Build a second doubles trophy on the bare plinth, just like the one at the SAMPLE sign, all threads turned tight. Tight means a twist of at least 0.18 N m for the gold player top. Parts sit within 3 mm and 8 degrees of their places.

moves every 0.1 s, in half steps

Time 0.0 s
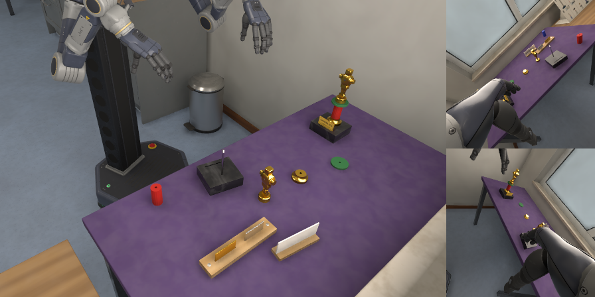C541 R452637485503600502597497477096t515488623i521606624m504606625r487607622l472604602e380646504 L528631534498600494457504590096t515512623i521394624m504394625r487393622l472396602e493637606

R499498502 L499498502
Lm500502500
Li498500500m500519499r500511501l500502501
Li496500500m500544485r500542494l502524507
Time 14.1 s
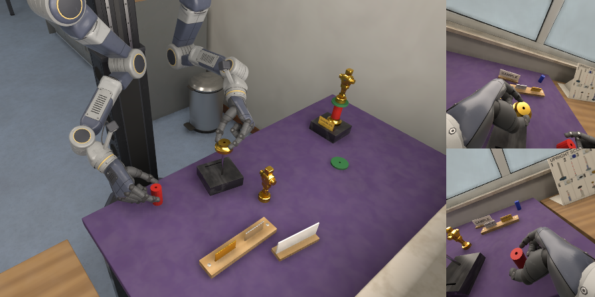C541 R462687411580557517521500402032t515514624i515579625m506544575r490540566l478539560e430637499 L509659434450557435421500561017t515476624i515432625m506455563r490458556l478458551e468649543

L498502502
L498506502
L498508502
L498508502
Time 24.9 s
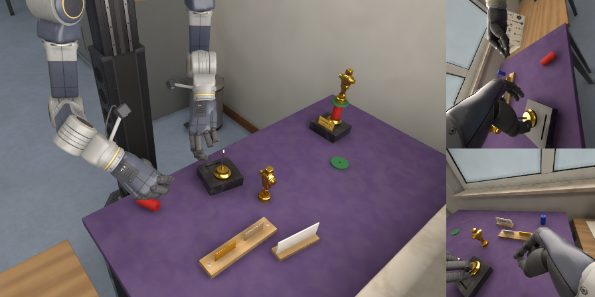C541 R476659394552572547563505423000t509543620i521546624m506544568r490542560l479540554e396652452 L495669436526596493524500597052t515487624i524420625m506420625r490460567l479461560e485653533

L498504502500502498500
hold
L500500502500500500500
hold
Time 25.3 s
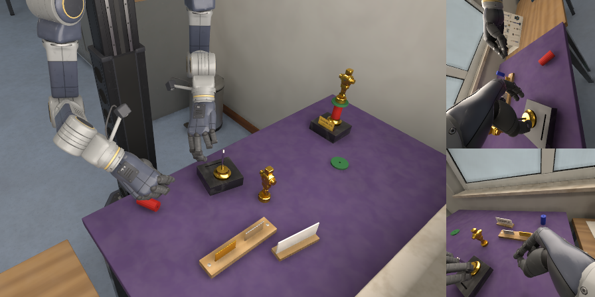C541 R476659394552572547563505423000t509543620i521546624m506544568r490542560l479540554e396652452 L495670436527596493525500597052t515487624i524420625m506420625r490460567l479461560e484653533

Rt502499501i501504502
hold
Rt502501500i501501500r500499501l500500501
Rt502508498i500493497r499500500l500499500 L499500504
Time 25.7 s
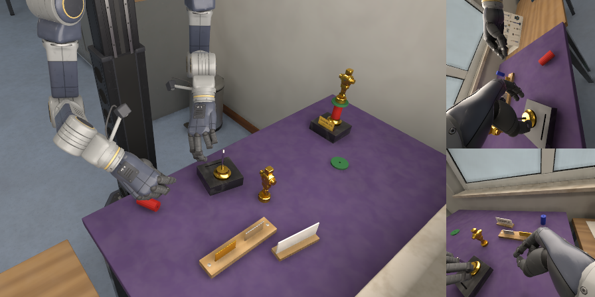C541 R476659394552572547563505423000t511542621i522549625m506544568r490541561l479540555e396652452 L495670436527596493525500597052t515487624i524420625m506420625r490460567l479461560e484653533

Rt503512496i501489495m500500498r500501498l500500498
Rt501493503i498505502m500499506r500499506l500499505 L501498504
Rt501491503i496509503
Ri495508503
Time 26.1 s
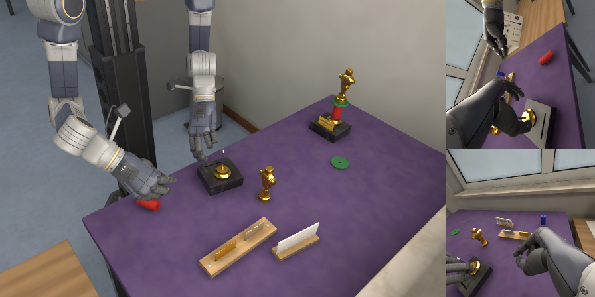C541 R476659394552572547563505423000t512540622i521551626m506543573r490540566l478539559e396652452 L495670437527596493525500597052t515487624i524420625m506420625r490460567l479461560e484653534

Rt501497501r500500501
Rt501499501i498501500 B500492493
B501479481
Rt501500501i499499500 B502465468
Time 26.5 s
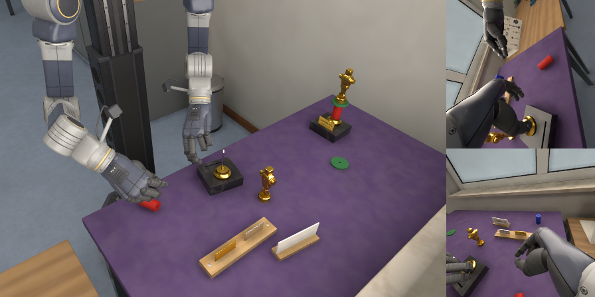C541 R468659389553572544560505420000t513538623i518552626m506543574r490540566l478539560e391652450 L489670432526596492528501596052t515487624i524420625m506420625r490460567l479461560e482653530

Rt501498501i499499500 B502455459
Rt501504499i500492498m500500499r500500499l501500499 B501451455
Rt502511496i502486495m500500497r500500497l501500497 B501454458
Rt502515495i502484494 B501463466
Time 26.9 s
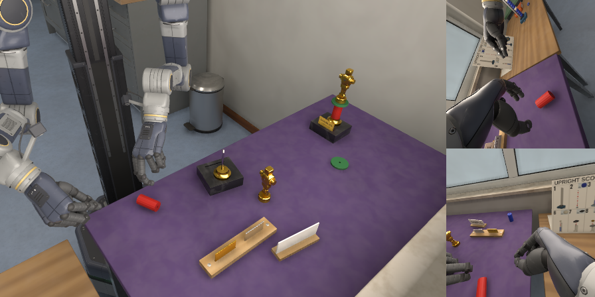C541 R434659371559571538549505413000t514539623i520547624m506543572r490540564l479539558e368652443 L460670410526596489541499591052t515487624i524420625m506420625r490460567l479461560e468653510

Rt502509498i500494498m500500497r500500497l501500497 B501477479
Rt501503499i498500500m500500497r500500497l501500497
Rm500500497r500500497l500500498 L510500505
Ri500499499m500500497r500501498l500501498
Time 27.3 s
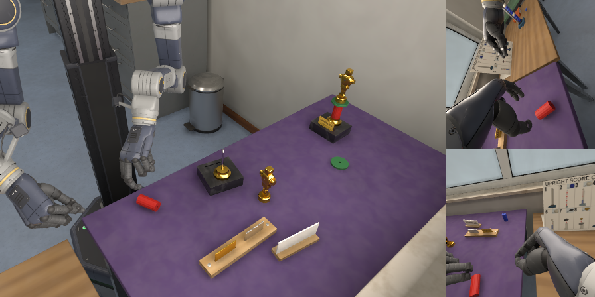C541 R430659370560572536547505412000t513539623i518549625m506543568r490540561l479539555e362652441 L457670408525596488543500590052t515487624i524420625m506420625r490460567l479461560e464653505

Rm500501499
Rl500501500
hold
hold
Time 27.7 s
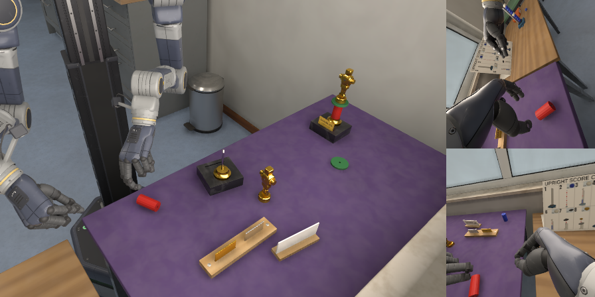C541 R429659369560572536547505412000t513538623i518547624m506544568r490541560l479540554e362652441 L456670407525596488543500590052t515487624i524420625m506420625r490460567l479461560e464653505

Rt501503499
hold
R502498504i500501500
R504500500500502498500 L500504502
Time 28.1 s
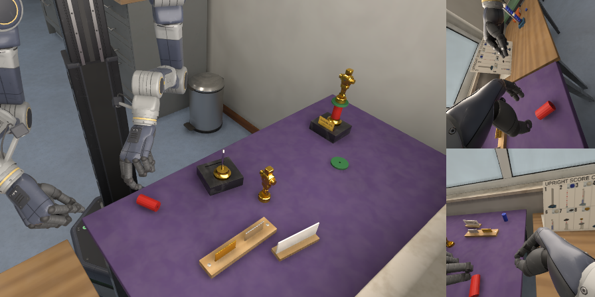C541 R429659369560572536547505412000t513537624i518547624m506544568r490541560l479540554e362652441 L456670408525596488543500590052t515487624i524420625m506420625r490460567l479461560e464653505

R515506491502506494500r499500500 L500518502
R529510482501510488500 L502530504
R541512478501512486500 L502534504
R545514475501514484500 L502532504
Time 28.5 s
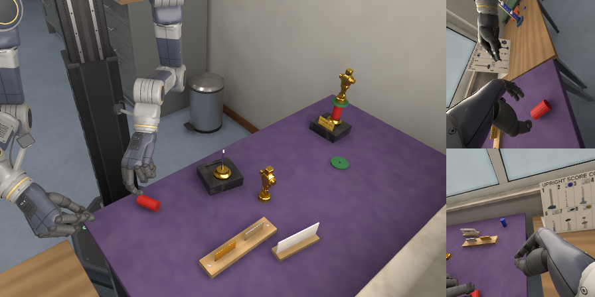C541 R437661364569565532541502409000t513537623i519547624m506544568r490541560l479541554e362652441 L457676408525596488543500590052t515487624i524420625m506420625r490460567l479461560e463652508

R543514477501514484500 L502526502
R535512482501512486500 L500516502
R525508486501510490500 L500508504
R515504491502508494500t501503499
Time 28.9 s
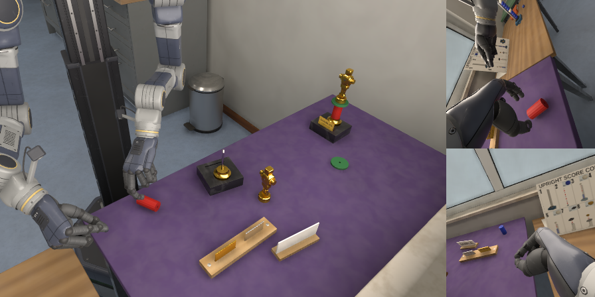C541 R444664360577558527533500406000t513537623i519547624m506544568r490541560l479541554e363652440 L457680408525596488543500590052t515487624i524420625m506420625r490460567l479461560e462652510

R508502498500504496500
hold
R500498502i500502501
hold
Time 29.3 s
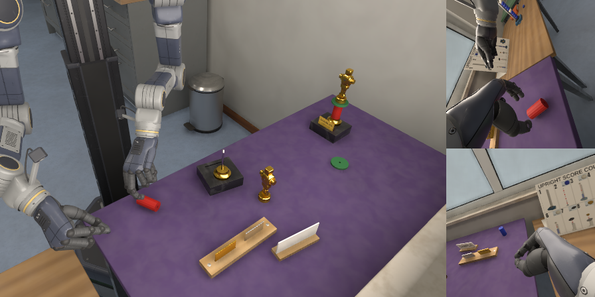C541 R445664360578557526532500405000t513537623i519548625m506544568r490541560l479541554e363652440 L457679408525596488543500590052t515487624i524420625m506420625r490460567l479461560e462652510

hold
hold
Rt501506498i501496498m500500501r500500501l500500501
Rt502511496i502490495m500500499r500501500l500500499
Rt502508497i501493497m500500497r500501497l500501498
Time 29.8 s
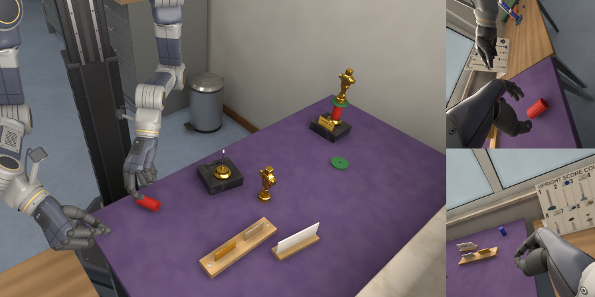C541 R445664360578557526532500405000t513540622i520548624m506544568r490541561l478541555e363652440 L457679408525596488543500590052t515487624i524420625m506420625r490460567l479461560e462652510

R500498504t501500500i499501500
Rm500500499r500501499l501500499
R500498502m500500501r500500501l501499501
Rm500500502
Rr500500501
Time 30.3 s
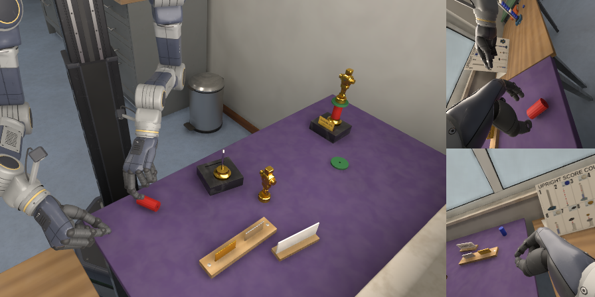C541 R445664360578557526532500405000t513539623i519550625m506544566r490542559l479541554e363652440 L457679408525596488543500590052t515487624i524420625m506420625r490460567l479461560e462652510

Rt501505499i500495499m500500502r500500501l500500501 L498510500
Rt502510497i501489496m500499500 L498526498
Rt501494501i499503501 L498534498
Rt501497501m500500507r500499506l501498505 L498536498
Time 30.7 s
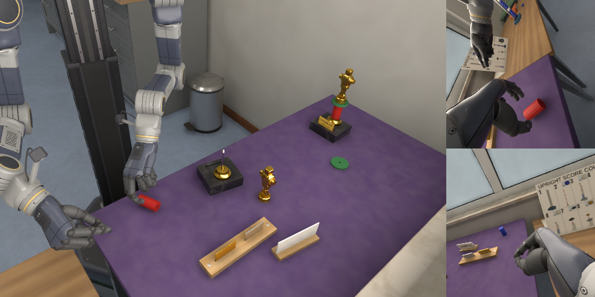C541 R445664360578557526532500405000t513540623i521549625m506544567r490542560l478541554e363652440 L457684407525596488543500590052t515487624i524420625m506420625r490460567l479461560e462652510

Rm500500507 L498538500
Ri499501500 L500538502
L500530502498502500500
Rt500501501i499499500 L500524502
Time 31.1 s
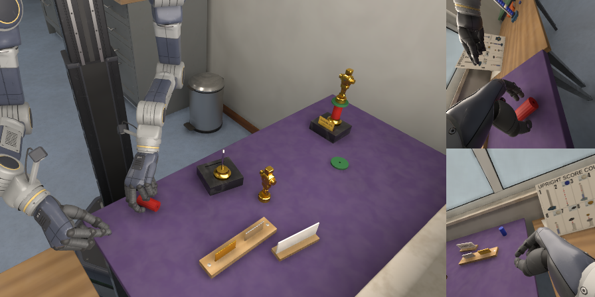C541 R445664360578557526532500405000t514538623i518552626m506543574r490540566l479538559e363652440 L456692407525596488543500590052t515487624i524420625m506420625r490460567l479461560e462652512

Rt501502501 L500514502
L500504502
Rt501504500
Rt501504499i500494498
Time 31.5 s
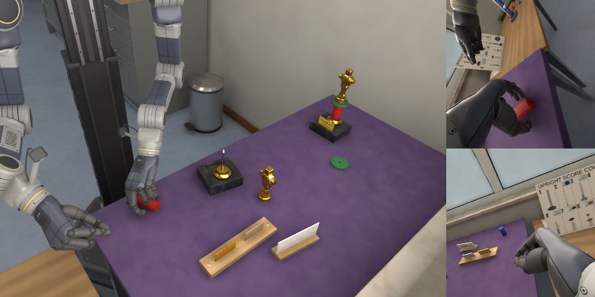C541 R445664360578557526532500405000t514540625i517552626m506544574r490541566l479538559e363652440 L456694407525596488544500590052t515487624i524420625m506420625r490460567l479461560e461652512

Rt501510497i501488496m500500498r500500498l500501498
Rt502514495i502484494m500500497r500500497l501500497
Rt501505498i501495498m500500497r500500497l501500497 Lt500498500i500502500m500502500
Rt501503499i501498500m500500497r500500497l501500497 Lt500495500i500505500m500505500
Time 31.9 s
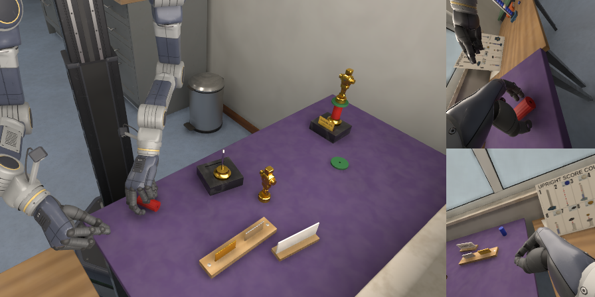C541 R445664360578557526532500405000t514539625i517549625m506544571r490540563l479539556e363652440 L456694407525596488544500590050t515486624i524421625m506421625r490460567l479461560e461652512

Rt501502499i501501500r500501498l500501499 Lt500495500i500505500m500505500
Rt501505499i501499500m500500499r500501500l500501501 Lt500495500i500505500m500505500
Rt501505499i501496499l500501501 Lt500496500i500505500m500505500
Rt501505499r499500500l500501500 Lt500496500i500505500m500505500
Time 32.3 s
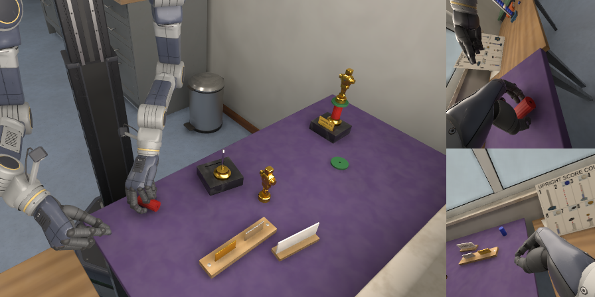C541 R445664360578557526532500405000t514540624i518551626m506544569r490541562l479540556e363652440 L456694407525596488544500590037t515480624i524428625m506428625r490460567l479461560e461652512

Rm500500499r500500499l500500499 Lt500496500i500505500m500505500
Lt500496500i500505500m500505500
Rr500500499 Lt500496500i500505500m500505500
Lt500496500i500505500m500505500
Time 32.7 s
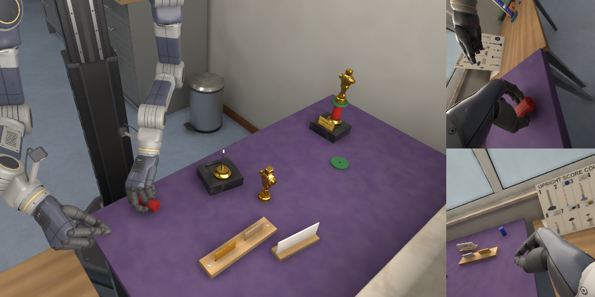C541 R445664360578557526532500405000t514540624i518551626m506544569r490541561l479540555e363652440 L456694407525596488544500590028t515476625i524434626m506433626r490460567l479461560e461652512

Lt499500500i500505500m500501500
Ri500497498 Lt500498499i500501499m500501499l500500499
Rt501504498 Lt500491498i499503499m500504498r500500498l500500498
Rt500503498i500498499 Lt501484496i499505498m500506497r500500497l501500497
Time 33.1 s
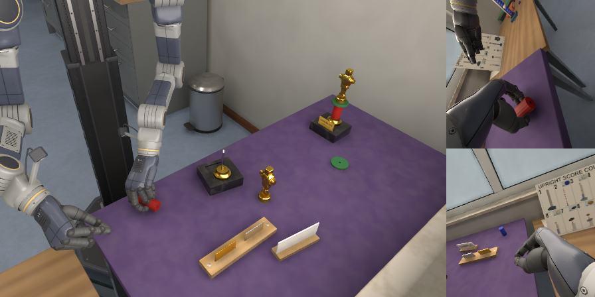C541 R445664360578557526532500405000t514539624i518549625m506544569r490541561l479540555e363652440 L456694407525596488544500590026t515475624i524435625m506434625r490460565l478461559e461652512

Rt500501499i499502500m500500502r500500502l500500501 Lt501483496i499507498m500508497r500500497
Rt501504499i500501500l500500502 Lr500500497l501499497
Ri501500500 Li499507498r500500497
Ri501500500l501500500 L500482502r500500497l500500498
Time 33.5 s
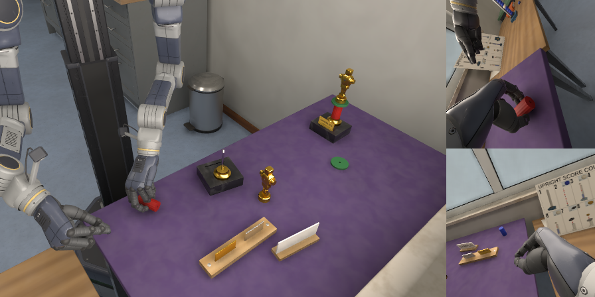C541 R445664360578557526532500405000t514538624i518549625m506544570r490541563l478540557e363652440 L456694407525596488543500590024t515474624i524435625m507434625r490460562l479460555e461652512

Ri500501500 L500460502r500500497l500500498
Rt500504499 L500458502498494508500
L502474502497488520500r500499497l500499498
Rm500500501l500500501 L504488502496484528500
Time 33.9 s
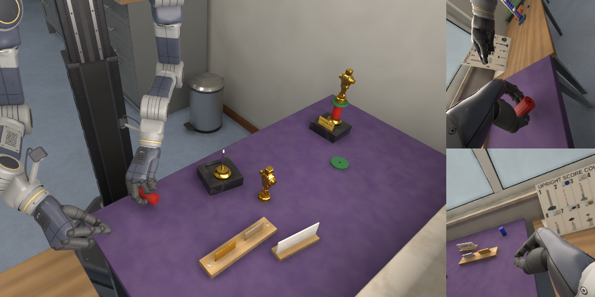C541 R445664360578557526532500405000t514538624i518549625m506544570r490541563l479540557e363652440 L456687407516598487538506592024t515474624i524435625m507434625r490460558l479460553e461652512

Rt501503498i500502500 L506490502496482530500
L506490504494482532500t502485496r499499499l500499498
Rt501504499i500501500 L504492504494480532500
Rt500505499i500500499m500500499r500500499l500500499 L504492504494480532500
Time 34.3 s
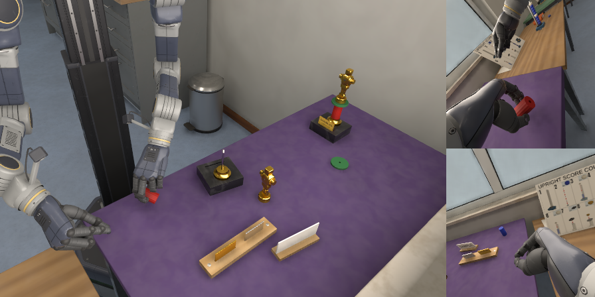C541 R445664360578557526532500405000t514538624i518549625m506544571r490541563l479540557e363652440 L457685407493599484521517596024t516474624i524435625m507434625r490459557l478459551e459651515

Rm500500498 L504492504494482532500r500499499
Ri500501500m500500498r500500498l500500498 L506492502494482530500
Rr500500499 L504494504496482530500
L504492504496482532500
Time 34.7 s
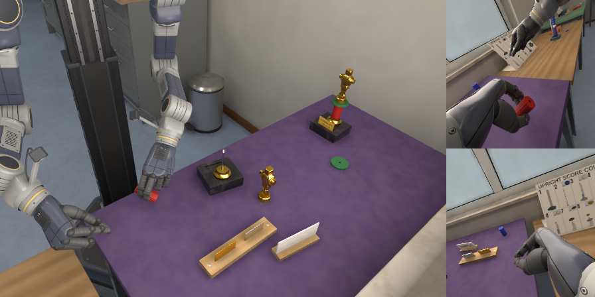C541 R445664360578557526532500405000t513538624i518549625m506544569r490541561l478540555e363652440 L457683407473594478502524597024t516474624i524435625m507434625r490458556l478458551e456650518

Rt501504498l501500500 L506488504494482532500
L506488506494480530500
L506490506494480532500
L506496506494482532500
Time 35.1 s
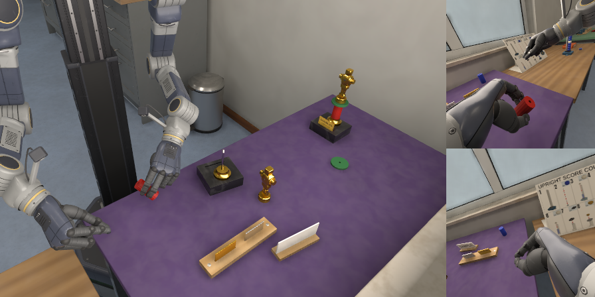C541 R445664360578557526532500405000t514538623i518549625m506544569r490541561l479540555e363652440 L457681407457585469484526595024t516474624i524435625m507434625r490458556l478458551e452649521

Rm500500499 L506500506496482530500
Rr500500499 L504504506496482532500
L504506504494482532500
Rl500500499 L504508504494482530500
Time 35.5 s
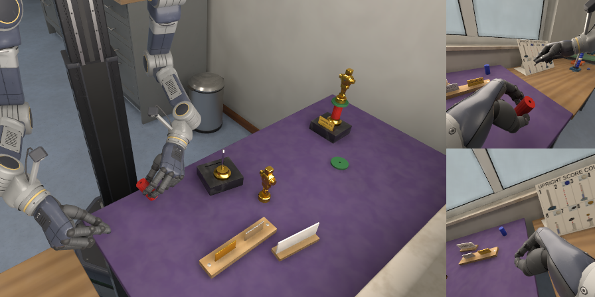C541 R445664360578557526532500405000t514538623i518549625m506544568r490541561l479540555e363652440 L458681408441569458463523590024t516474624i524435625m507434625r490458556l478458551e450647523

L502508506494482530500
L500508504494480532500
L500508504494480532500
L500510504494482532500
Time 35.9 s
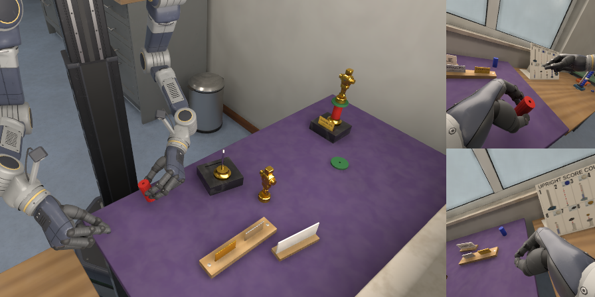C541 R445664360578557526532500405000t514538623i518549625m506544568r490541560l479540555e363652440 L458683408433551446445516582024t516474624i524435625m507434625r490458556l478458551e447646525

Ri500502500 L500510504496482530500
L500512504496482530500
L500512506496484528500
Rt500504499 L500510504495486524500
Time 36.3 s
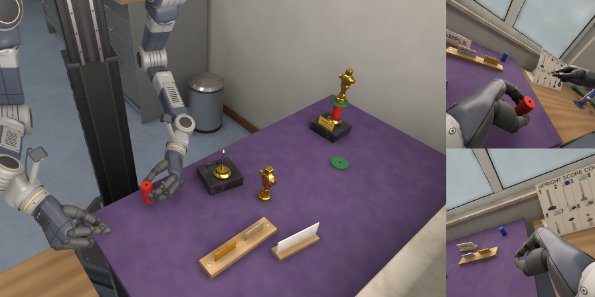C541 R445664360578557526532500405000t514538623i518549625m506544568r490541560l479540555e363652440 L459685408431534436433504574024t516474624i524435625m507434625r490458556l478458551e444645526

L498510502495488518500
L498516502497494512500
L500522502
L500518502500500500500
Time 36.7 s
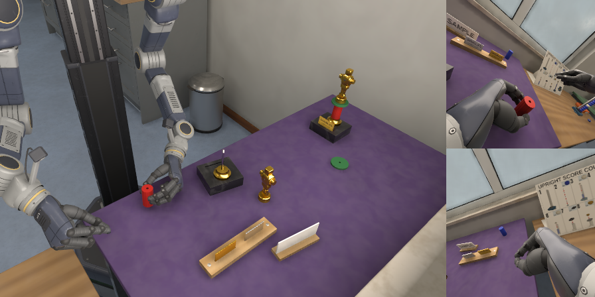C541 R445664360578557526532500405000t513538624i518549625m506544568r490541560l479540555e363652440 L458688408432528432430501571024t516474624i524435625m507434625r490458556l478458551e443645524

hold
hold
hold
L500502502
L500506502
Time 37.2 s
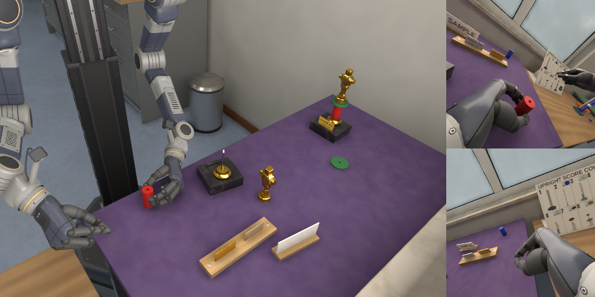C541 R445664360578557526532500405000t513538624i518549625m506544568r490541560l479540555e363652440 L458689408432528432430501571024t516474624i524435625m507434625r490458556l478458551e443645524

L500508502
L500508502
Rt501503499 L498510502
Ri501502500 L500498502
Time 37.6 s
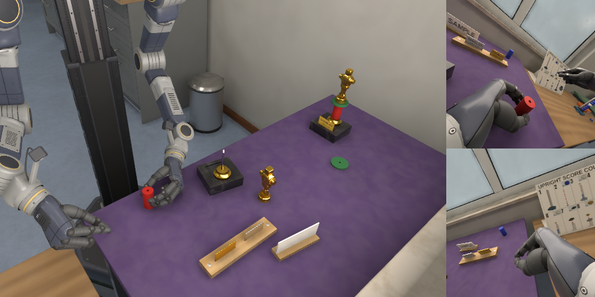C541 R445664360578557526532500405000t514538624i519549625m506544568r490541560l479540555e363652440 L459690408432529432429501571024t516474624i524435625m507434625r490458556l479459550e443646523

hold
Ri500502500
Ri500502500
Ri500502500 L498500502
Ri500502500
Rt500502499i500503500 Lt501491498i500504499m499505499
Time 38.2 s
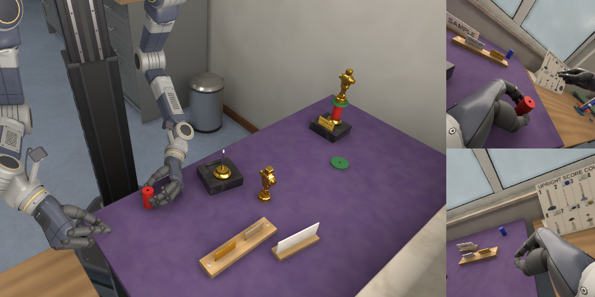C541 R445664360578557526532500405000t514538624i519549625m506544568r490541560l479540555e363652440 L459690408432528432429501571024t516474624i524435625m507434625r490458556l478458550e443645524

Rt500492500i500513502m500500502r500500502l500500502 Lt500499500i500501500m500501500
Rt500479501i499528503m500500505r500501503l500499504 Lt500501500i500499500m500499500
Rt500474500i497532501m500500505r500500504 Lt500502500i500498500m500498500
Rt500482500m500500504r500500502 Lt500503500i500496500m500496500
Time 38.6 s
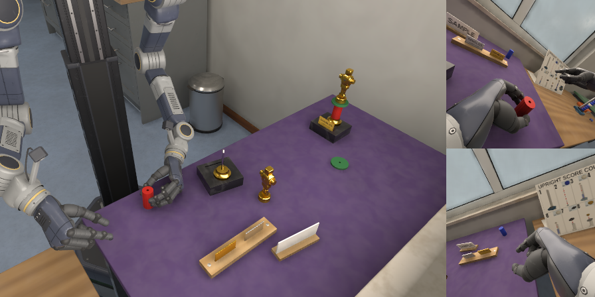C541 R445664360578557526532500405022t514520624i518571629m506543573r490541563l478539558e363652440 L458690408432528432430501571028t515476624i524434625m507433625r490458556l478458550e443645524

Ri498511497r500500502l501500502 Lt500506500i500492500m500493500r500501501l500501501
Rt501498500i499503498r500499502 Lt500510500i500488500m500488500r500503503l500501504
Rt501500500 Lt500508500i500490500r500501506l500502508
Rt501501500 Lr500501505l500502508
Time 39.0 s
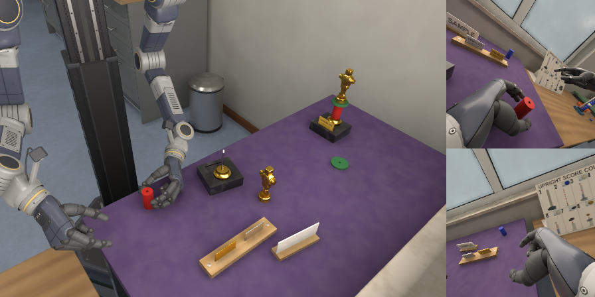C541 R445664360578557526532500405035t514512624i516581626m506543575r490540566l479539560e363652440 L458690408432528432430501571048t515485624i524422625m507421625r490460560l479460554e443645524

Ri499499500
Rt500501500 Lr500500502l500500506
Lr500500502l500499506
L508498506r500500502
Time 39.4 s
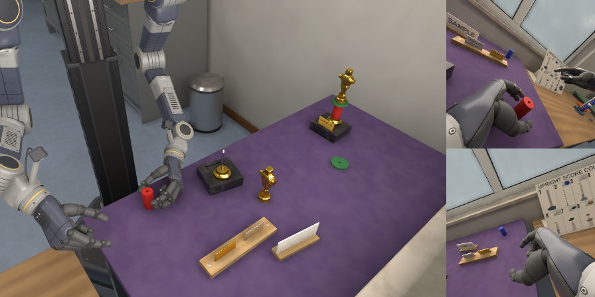C541 R445664360578557526532500405034t515513624i515580626m506543575r490540566l479539560e363652440 L458690408432529432429501571052t515487624i524420625m507420625r490460564l479462561e443645524

Rt500501501i500499500 L523492523r500500502
L536482536l499499502
L538464540500500500500
L532440534502496500500l500501498
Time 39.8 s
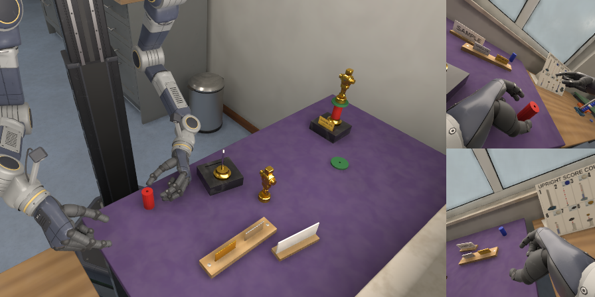C541 R445664360578557526532500405033t515514625i515579626m506543575r490540566l479539560e363652440 L465685414432529432429500571052t515487624i524420625m507420625r490460566l478461564e441644527

L519414523502494498500l501501497
R506500506498500500500 L511398511504492498500l501501497
R523506515492502500500 L508392506506492498500
R542514528484504503500 L508390500506492496500l500500499
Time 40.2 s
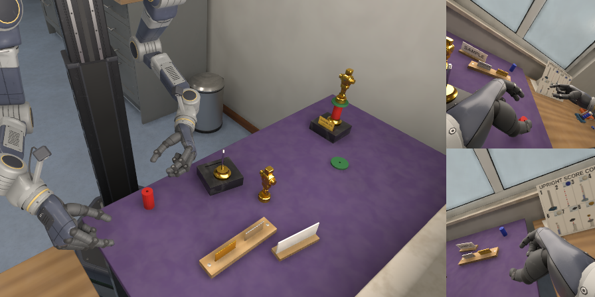C541 R447664361578558524532497405033t515514625i515579626m506543575r490540566l479539560e364652441 L468665417437533430425499567052t515487624i524420625m507420625r490460566l479462561e438639535

R558520539478504505500 L510390491506490496500
R569524544474504506500 L511392481506490498500l500499499
R571524550470506506500 L516398469506490498500
R569524552468508506500 L519410451506490496500
